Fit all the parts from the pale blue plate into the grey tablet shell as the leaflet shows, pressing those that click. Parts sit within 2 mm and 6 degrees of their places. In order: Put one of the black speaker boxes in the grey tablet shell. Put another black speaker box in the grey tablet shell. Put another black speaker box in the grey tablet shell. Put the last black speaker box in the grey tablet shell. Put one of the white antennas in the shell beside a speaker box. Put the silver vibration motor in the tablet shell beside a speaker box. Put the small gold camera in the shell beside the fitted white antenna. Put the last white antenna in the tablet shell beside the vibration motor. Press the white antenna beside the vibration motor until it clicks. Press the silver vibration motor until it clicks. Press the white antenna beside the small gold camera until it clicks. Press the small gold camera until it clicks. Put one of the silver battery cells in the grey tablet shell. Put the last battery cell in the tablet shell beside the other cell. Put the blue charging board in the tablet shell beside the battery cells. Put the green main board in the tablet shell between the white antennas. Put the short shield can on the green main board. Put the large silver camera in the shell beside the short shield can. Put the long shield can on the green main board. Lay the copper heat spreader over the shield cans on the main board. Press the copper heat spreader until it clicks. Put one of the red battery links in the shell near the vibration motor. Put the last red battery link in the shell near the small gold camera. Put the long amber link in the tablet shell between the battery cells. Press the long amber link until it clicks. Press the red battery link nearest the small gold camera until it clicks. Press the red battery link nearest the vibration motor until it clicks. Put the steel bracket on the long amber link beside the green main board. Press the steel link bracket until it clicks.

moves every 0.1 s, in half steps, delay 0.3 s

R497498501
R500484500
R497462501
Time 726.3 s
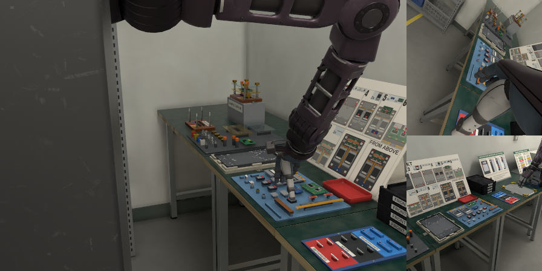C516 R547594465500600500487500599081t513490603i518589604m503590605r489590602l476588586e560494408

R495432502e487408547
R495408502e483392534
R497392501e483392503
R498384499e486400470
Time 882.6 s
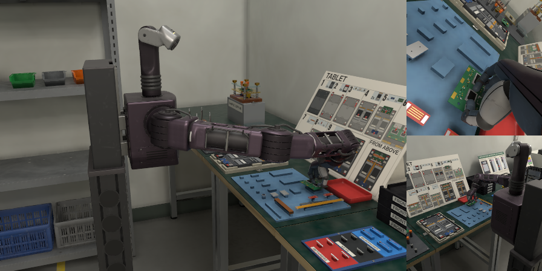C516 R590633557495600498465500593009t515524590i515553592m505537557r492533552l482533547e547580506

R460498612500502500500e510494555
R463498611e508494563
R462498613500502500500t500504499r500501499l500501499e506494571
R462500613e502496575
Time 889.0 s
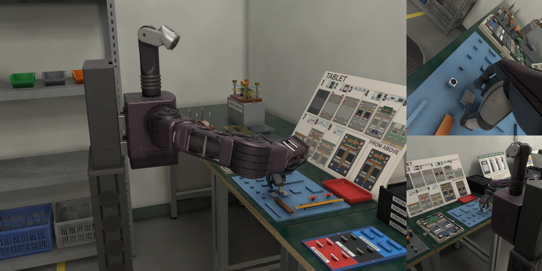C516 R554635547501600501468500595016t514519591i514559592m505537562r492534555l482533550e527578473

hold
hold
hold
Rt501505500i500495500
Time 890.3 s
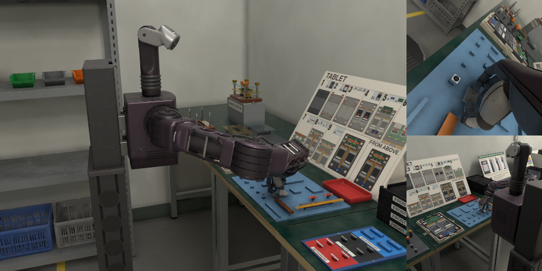C516 R555638547501600500468500595011t514521591i515554592m505537562r492534555l482533550e528579473

R501466532e518480518
R506476564l501500499
R508490590
R509498606
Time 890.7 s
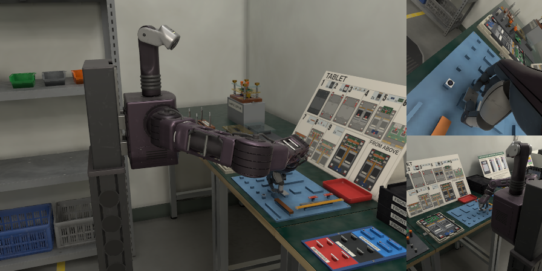C516 R555634548501600501468500595011t514522591i515554593m505537559r492535552l482533548e528578474

R510500608
R511500611500500500500e550496591
R509498610
R510498608500500500500
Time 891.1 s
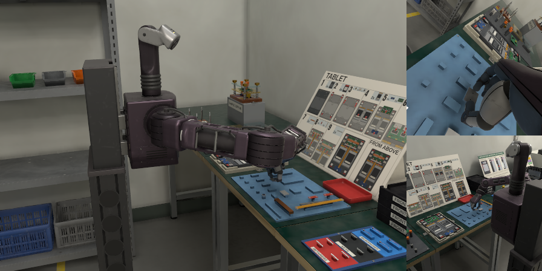C516 R557631567501600500468500595011t514523591i515554593m505537559r492535552l483533547e537576485

R509498610
R509500610e523504604
R509500610500500500500e516500605
R510500608e508504607
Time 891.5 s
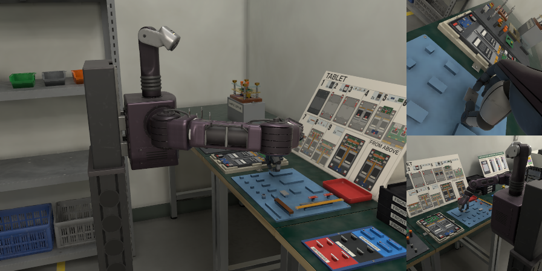C516 R559631586500600500467500595011t514523591i515554593m505537559r492535552l483533547e546576504

R510500608e500510610
R511498609e492508613
R510502608
R509500601
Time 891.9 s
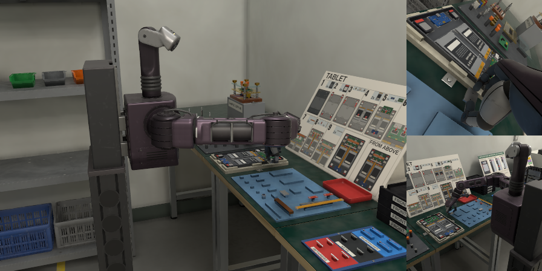C516 R561632608499600499467501594011t514523591i515554593m505537559r492535552l483533547e550577526

R508500590500500500500
R504510563
R502520535
R503516513
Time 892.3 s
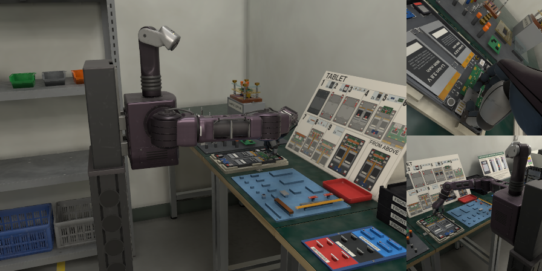C516 R563631632499600499467500594011t514523591i515554593m505537559r492535552l483533547e546580549

hold
hold
hold
R500500500502500505500
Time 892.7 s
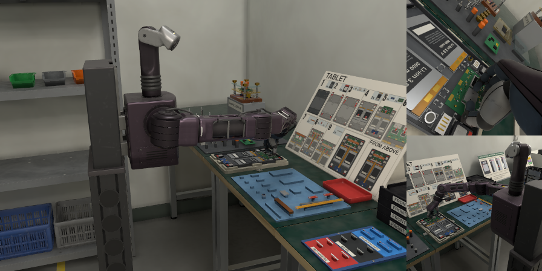C516 R564634639499600499467500594011t514523591i515554593m505537559r492535552l483533547e541583561

R501500498503502511500
R501504498503502513500
R501506498502500510500
R497508501
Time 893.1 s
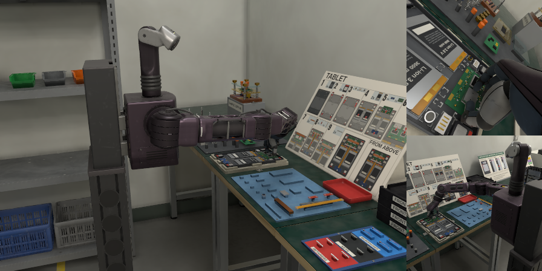C516 R564635639496600500467499594011t514523591i515554593m505537559r492535552l483533547e541583562

R497508501
hold
hold
Rt500501500
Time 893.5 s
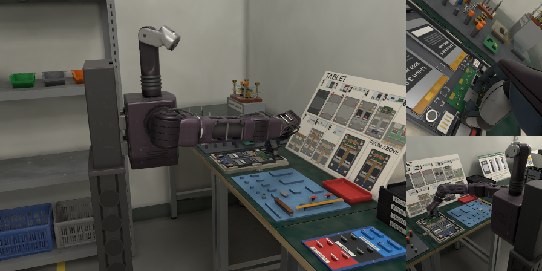C516 R564636638490600501468496594011t514523591i515554593m505537559r492535552l483533547e540586564

Ri500499500
Rt500499500i500501500
Rt500496500i500504500
Rt499494500i499506500
Ri499507499m500500502r500500501l500500501
Rm500500503r500500502
Rl500500501
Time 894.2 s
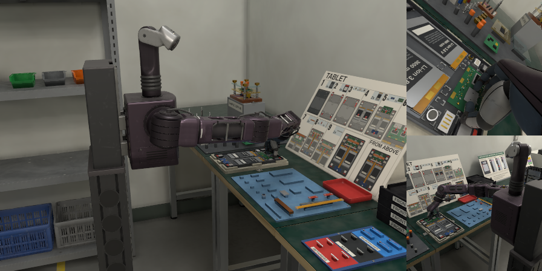C516 R564636638491600501468496594013t514521591i515556593m505537559r492535552l483533547e539586564

R498496499m500500502r500500502l500500501
R498480495l500500501
R496466482l500500502
R490472450500502500500r500499501e537476415
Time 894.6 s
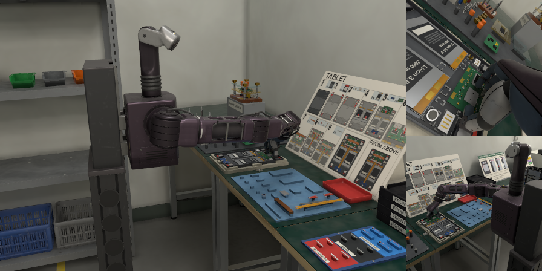C516 R564636638491600501468496594021t513516591i514563592m505537561r492535554l482533548e539586564

R483490415e544480379
R476498393500502500500e538484364
R472500387498502499500e525486367
R474498388e512484371
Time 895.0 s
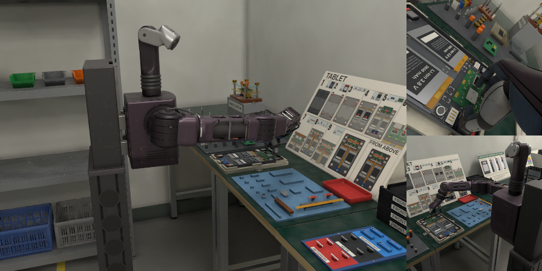C516 R563632632491600501468496595021t513516591i514563592m505537562r492534555l482533550e544583556

R475500386498502499500e502488382
R477500387e492490384
R475500386497502501500e483492388
R474504388497502501500e475496391
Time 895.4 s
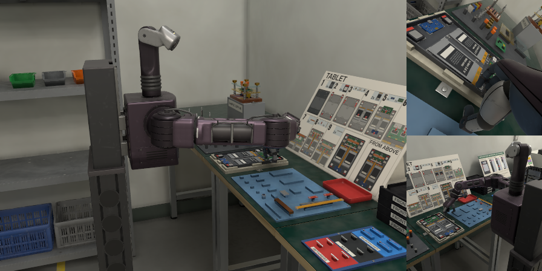C516 R558632609493600501470497595021t513516591i514563592m505537562r492534555l482533550e550579529

R474498388e466490391
R474502388496500498500
R477500387496502498500
R476500389
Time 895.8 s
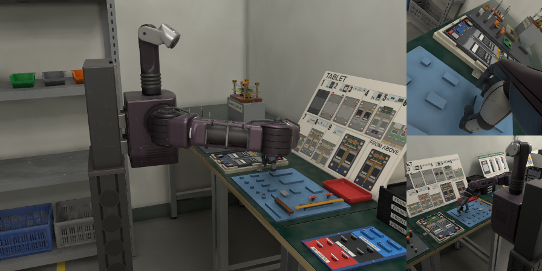C516 R555631589493600501471498596021t513516591i514563592m505537562r492534555l482533550e547577506

R476500389497502501500
R477500396
R480502407498502499500
R485512432
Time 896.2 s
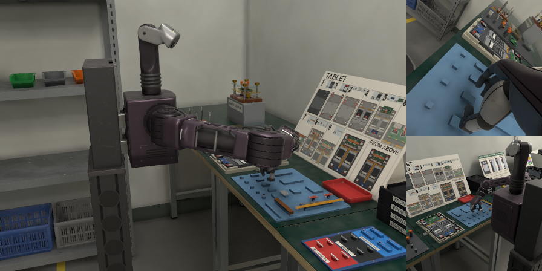C516 R549631564495600500473499596021t513516591i514563592m505537562r492534555l482533550e537576485

R491520460
R495516484
hold
hold
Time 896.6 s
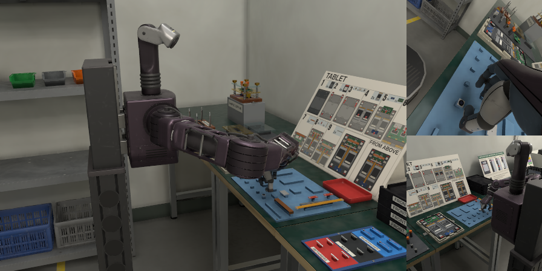C516 R546632548496600500474499597021t513516591i514563592m505537562r492534555l482533550e525577470

R499500502
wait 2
R499500502t501505500i501495500
R499502502
Ri501495500
R499502502i500495500
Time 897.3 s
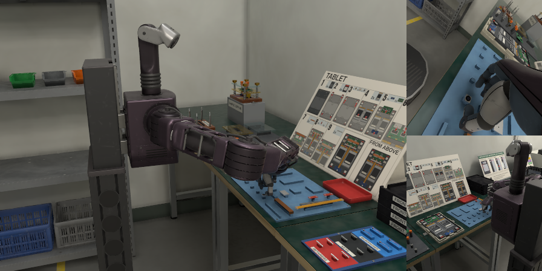C516 R546634546495600499474500597021t513516591i514563592m505537562r492534555l482533550e523578469

R499506502t500501500i500495500
R499508502t500502500
R499510502t500503500
R499510502t500504500
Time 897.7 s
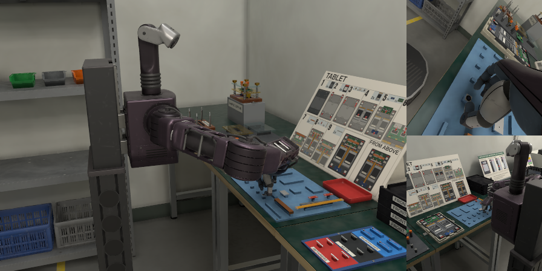C516 R546635546495600499474500597013t514521591i515556592m505537562r492534555l482533550e524578469

Rt500501499i500498499m500500499r500500499l500500499
Rt500502499i500499500m499500500r499500500l501500500
Rt500500499i500498499l500500499
Rt500501500i500501500m500500501l500500501
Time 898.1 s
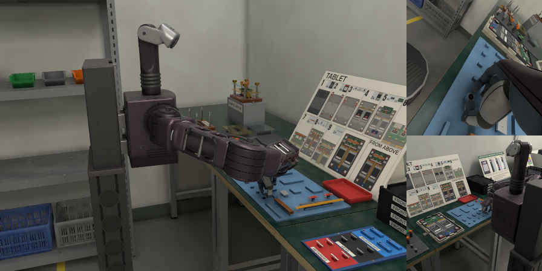C516 R546637546495600499474500596008t514524591i515553592m506537562r492534555l482533550e524579469

hold
Rt500504501i500496501
Rt500504500
Rt500504500
Rt500503500i501494500
Rt500498500i500498499
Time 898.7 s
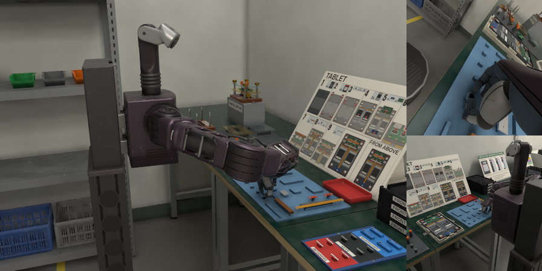C516 R546637546495600499474500596005t514526591i515552592m505536562r491534555l482533550e524579469

Rt501501498i501496497m500500499r501500499l500500499
Rt501503497m500500497r501500497l501500498
Rt501506497i501496498
R497494501m500500497l501500498
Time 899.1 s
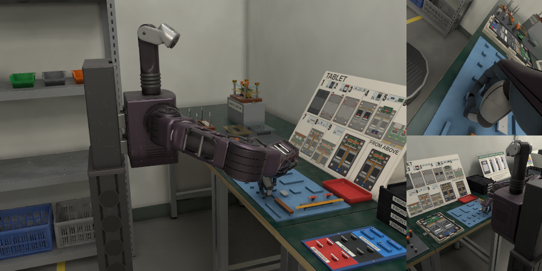C516 R546637546495600499474500597001t514528591i515548593m505536562r491534556l482533550e524579469

R497486501t500505498m500500497r500500498l500500498
R501474507500504500500r500500498l500500498
R503464520500508500500m500500497r500500498l500500498
R509468540500516500500
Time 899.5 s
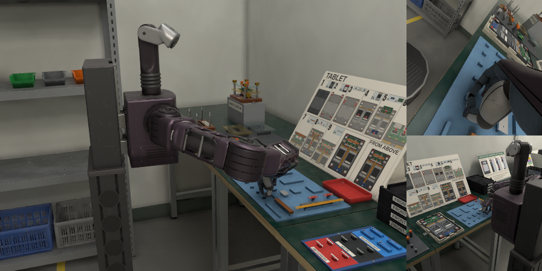C516 R546637546495600499474500597001t515528590i516548592m505537559r492534553l483533548e524579469

R515484564503528499500m500500498r499501498l500500498
R518496579504536497500
R518500583504538497500
R518500583504538497500e541494548
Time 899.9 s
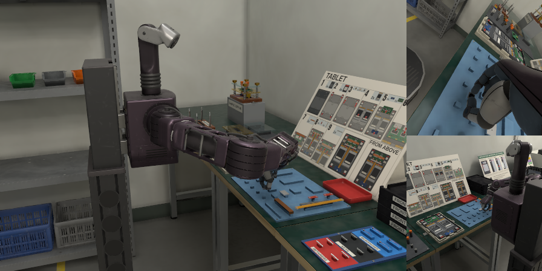C516 R546632548495600499477500597001t514528590i516548592m505537556r492533551l482533546e525577470

R518500583505540498500e541492552
R516498582505540498500t501505498m500501499r500501499l500501499
R517500581505540498500
R518500579504540497500
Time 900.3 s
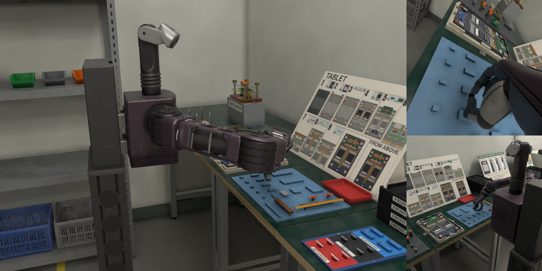C516 R550631563496600502501498600001t514528590i516547592m505537555r491534549l482533545e533576479

R518500579505540496500
R517498581505540496500
R515500580506540496500
R516500578505540498500
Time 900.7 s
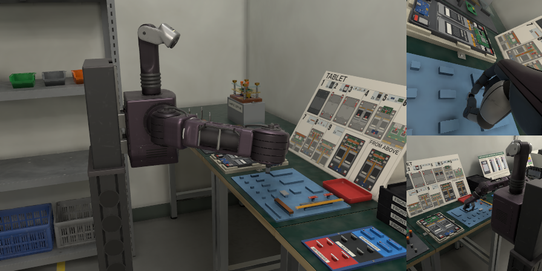C516 R555631581498600506532495595002t515528590i516548592m505538554r491535548l482534544e541577491

R516500578504540497500e521518587
R518500579504540497500
R517500581504540497500
R517500581504540497500
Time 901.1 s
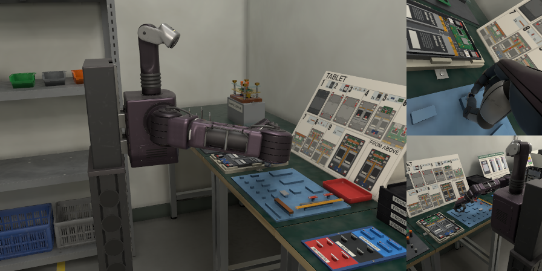C516 R558631597501600509556492582002t515528590i516548592m505538554r491535548l482534544e546582507

R517500581504540497500e499508603
R517502581504540497500e494486607
R518502583503540495500e487476613
R518498583503538495500e478484608
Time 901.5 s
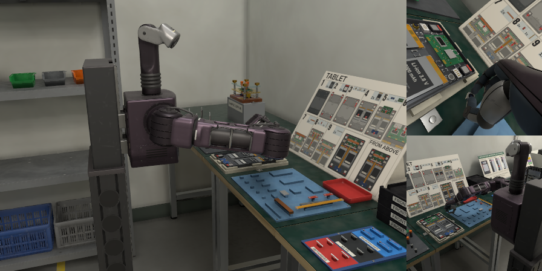C516 R562631611504599510574490566002t515528590i516548592m505538554r491535548l482534544e549585526

R514498577504536497500e470500602
R513504563503528499500
R508516542501520498500
R505520521
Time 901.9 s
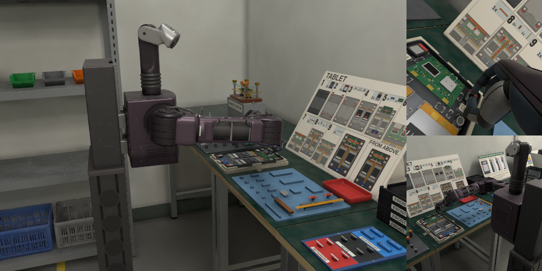C516 R566631628509599511589487543002t515528590i516548592m505538554r491535548l482534544e546582548

R501512507501504498500
hold
hold
R496502498506500501500
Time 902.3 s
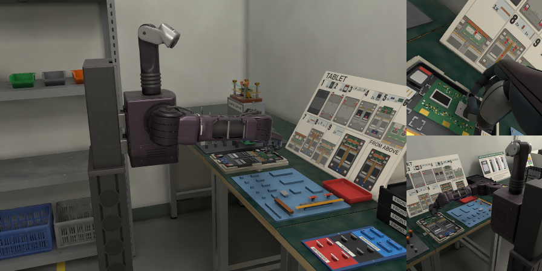C516 R568633640511599510596486526002t515528590i516548592m505538554r491535548l482534544e541585560

R497506496510500503500
R497508496512500504500
R499506497510500503500
hold
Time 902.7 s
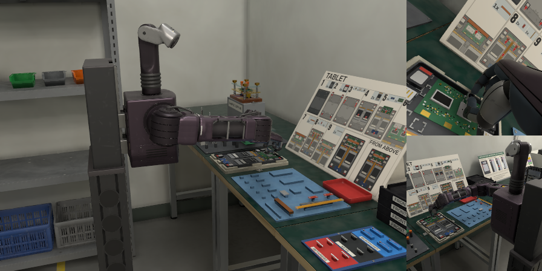C516 R568634640512599512596486525002t515528590i516548592m505538554r491535548l482534544e541585560

R498500499
R498498499502500501500
hold
hold
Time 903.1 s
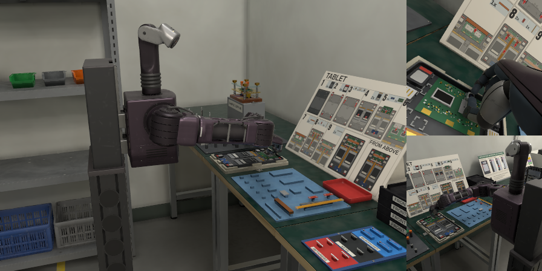C516 R568635639510598518596486525002t515528590i516548592m505538554r491535548l482534544e542587557

R497502501
R498504499
R498504499
hold
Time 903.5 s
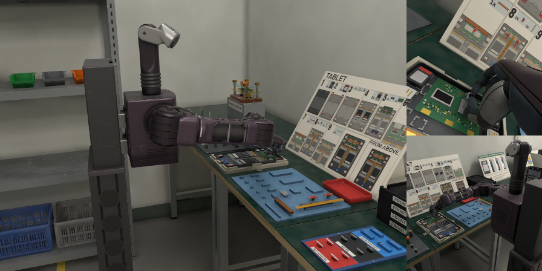C516 R568635639509598519596486525002t515528590i516548592m505538554r491535548l482534544e542587557

hold
hold
Rt501504499i500497499
Rt500501500i500499500
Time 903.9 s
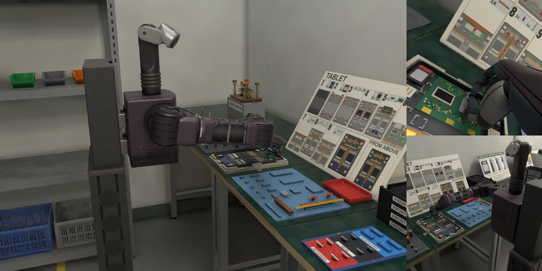C516 R568636639509598519596486525002t515528590i516548592m505538554r491535548l482534544e542588557

Rt500499500i500501500
Rt500497500i500503500
hold
Rt500499500
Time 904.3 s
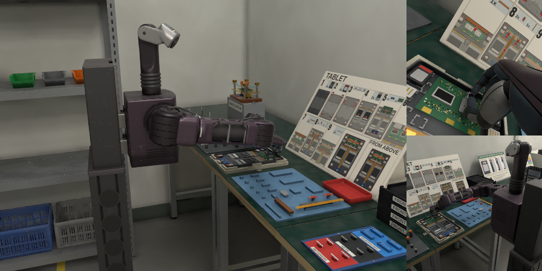C516 R568636639509598519596486525002t515528591i516548592m505538554r491535548l482534544e542588557

R498498499
R498484495i500501500
R498470481i500501500e514462482
R496474451497498501500i500502500m500499503r500500502l500499502e524442458
R495488419496498503500m500500505r500500503l501498502e528446431
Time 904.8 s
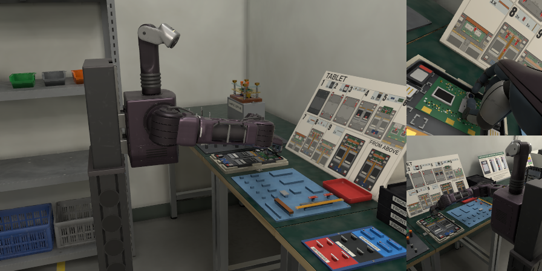C516 R568636639509598519596486525005t515526591i516550592m505538554r491535548l482534544e542588557

R492498397497498505500m500500505r500499503l501499504e527468408
R491500390497498505500m500500505r500500502e522468401
R491500390495498504500r500500502e516460403
R493500391495498506500t500501500i499499500l500500502
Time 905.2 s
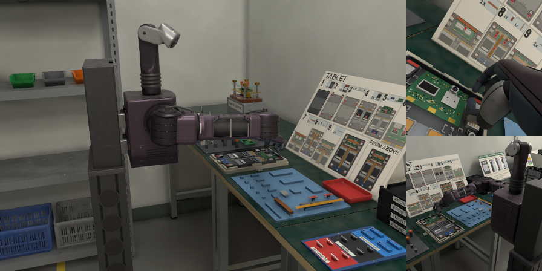C516 R568631630509598518596487525006t515526591i516552592m505537557r492535550l482533545e546579549

R492498388495498506500m500500501r500500502
R491500390495498506500e492488397
R491500390495498504500l500500501e485482398
R492500393495498504500r500499501
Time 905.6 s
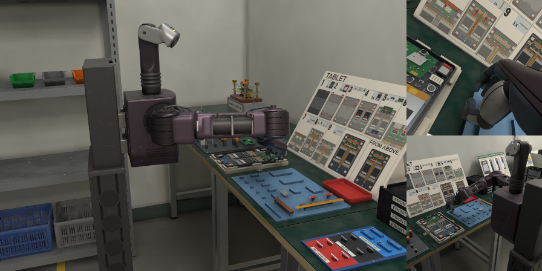C516 R567631608505598517596490527006t515527591i515552592m505537561r492535553l482533548e550573529

R493498391495498504500
R492502393495498504500
R492500393495498504500r500500501
R492500393495500504500
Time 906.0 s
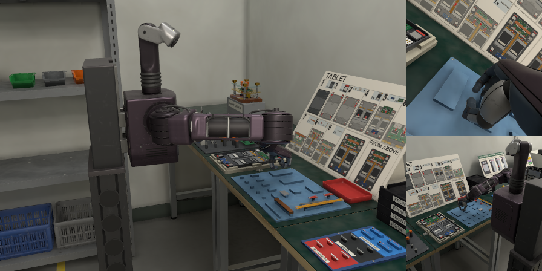C516 R565631585502599514596494528004t515527591i515552592m505537562r492535554l482532550e547570507

R493498400495500504500
R493502413497498505500
R496514442
R499524468
